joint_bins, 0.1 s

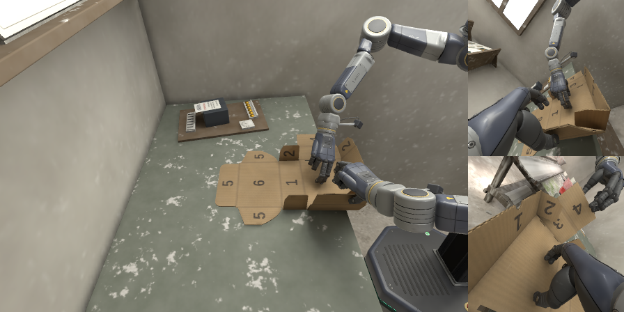R joints 24 94 -122 73 -41 27 108, 567 -38 868, 25 0 -97, 9 100 2, 67, tips 13 8 124, 22 90 125, 6 89 125, -10 41 64, -21 39 58. L joints 57 88 -101 78 -24 49 94, 545 156 992, 18 -42 -89, -24 86 -45, 59, tips 15 -10 125, 24 -84 125, 6 -84 125, -9 -40 66, -21 -39 59. Torso joints 571. Base. Camera 792 698 1575, 7 -77 -64, -100 -2 -9

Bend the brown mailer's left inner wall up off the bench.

130 131 130 131 125 130 132 187 128 127 128 128 129 128 128 129 129 128 128 129 128 128 129 130 132 134 128 125 134 134 186 128 130 128 128 127 128 128 127 128 128 128 128 128 128 128 127 128 128 128
